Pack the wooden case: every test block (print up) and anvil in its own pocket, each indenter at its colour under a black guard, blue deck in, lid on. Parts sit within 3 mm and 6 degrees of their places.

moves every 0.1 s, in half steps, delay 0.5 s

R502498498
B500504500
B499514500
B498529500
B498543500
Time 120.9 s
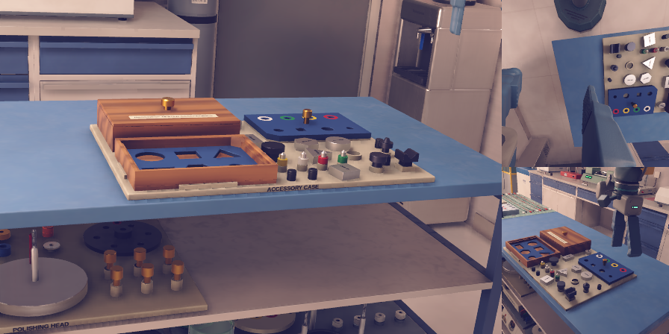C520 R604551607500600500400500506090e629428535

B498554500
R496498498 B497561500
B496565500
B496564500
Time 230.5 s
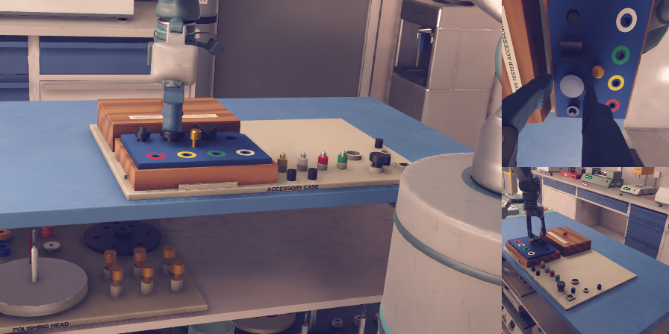C520 R473593561500600500508500400053e533468519

R606496509500492498500
R606498509500492498500
R606498508500492500500
R606498510500492500500
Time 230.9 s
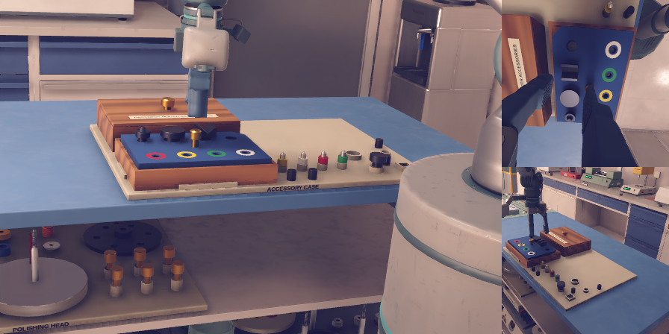C520 R486588562500600500512500401053e541461518

R606496509500492498500
R606498509500492498500
R607500509500492498500
R606504510500492498500
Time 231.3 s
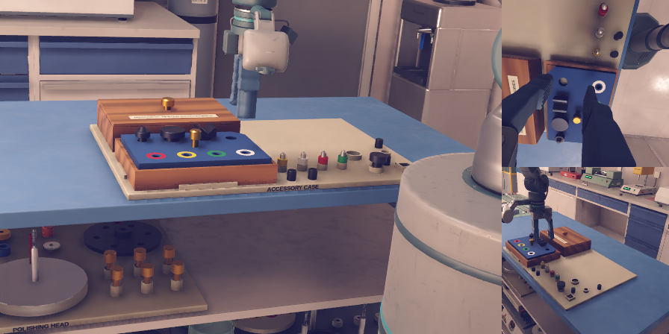C520 R507587564500600500517500402053e552454518

R607510510500492498500
R605520509501492498500
R606526509501492498500
R600530508501492498500
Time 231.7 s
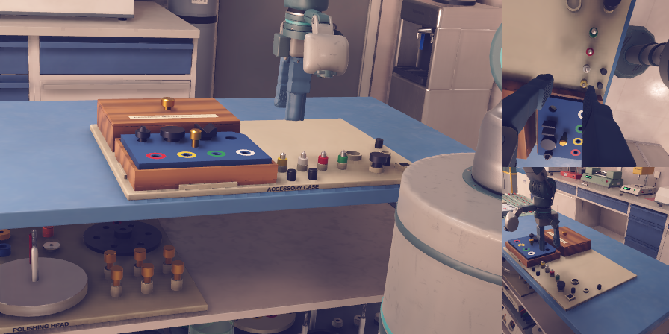C520 R528588566499600500523500403053e563449518

R591532509501494498500
R573534507501494498500
R549532504
R527526501
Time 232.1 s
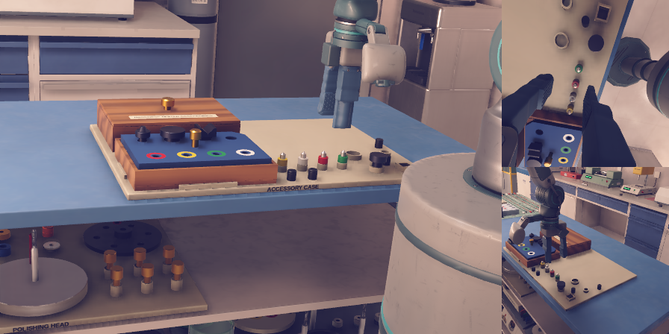C520 R549591568499600500529500404053e573447520

R511520500
R503512499
R501506498
hold
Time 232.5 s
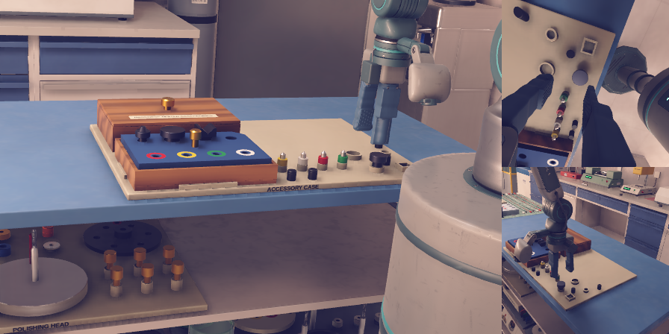C520 R566598570499600500534500406053e580449527

hold
hold
hold
hold
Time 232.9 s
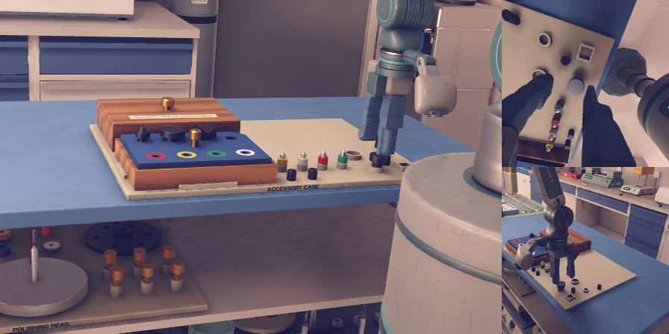C520 R568602570500600500534500406053e580451531

hold
R501500498500500500492
R501504496
R501512496
R501520498
R501524498
R501522498
R500514500
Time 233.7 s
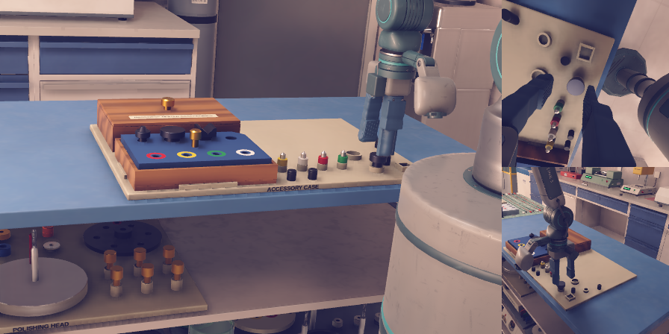C520 R568602570500600500534500406053e580452531

R499506504
hold
hold
hold
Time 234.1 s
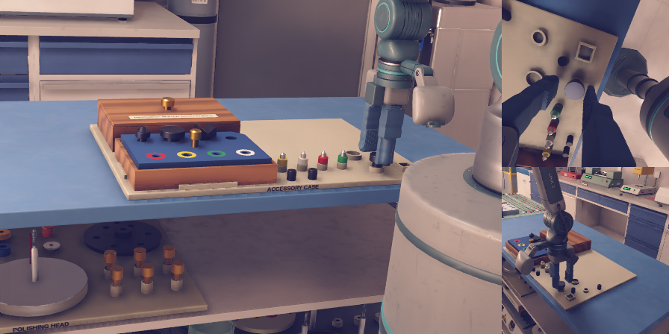C520 R568606570500600500534499406045e579454534

R501498498501500498476
hold
hold
hold
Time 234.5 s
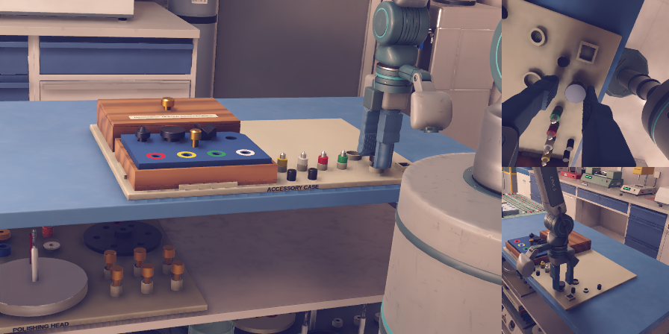C520 R567608571500600500534500406045e578456536

hold
hold
R503492497
R503486497
R501478498
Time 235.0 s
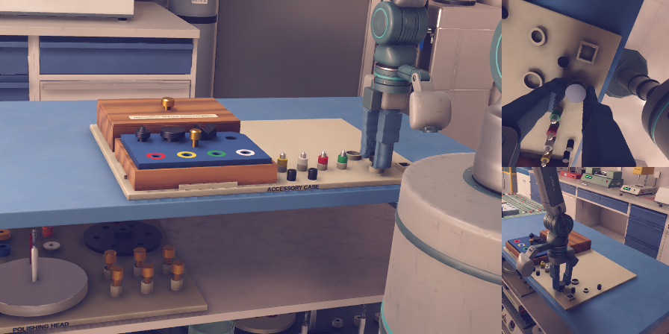C520 R567608571501600500533499406031e577456536

R501474498
R496464499
R486452497
R465448498
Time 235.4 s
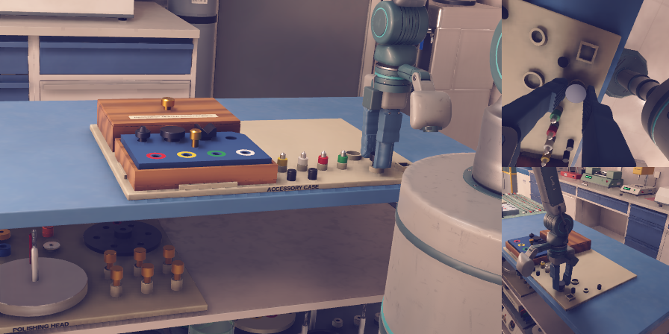C520 R567608571501600500534499406031e578455536

R439452499
R416460502
R400468501
R392474500
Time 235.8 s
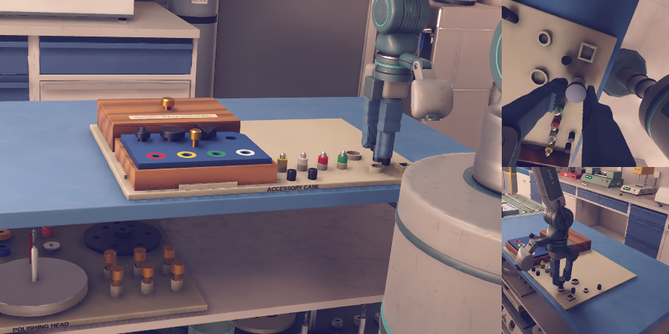C520 R567602571501600500533500406031e579453532

R390480499501500504500
R389484501
R390492499
R390496499
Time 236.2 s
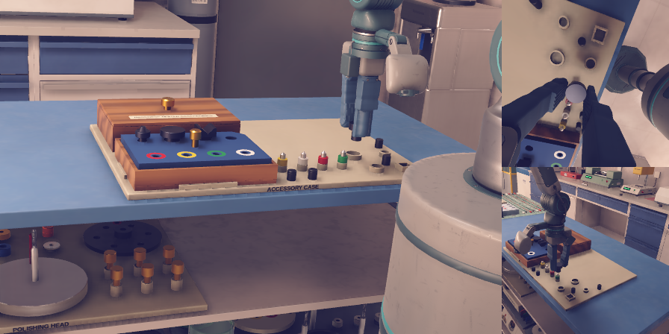C520 R554593571502600500533499406031e575449525

R390498499
R396500501
R406506501
R428514500
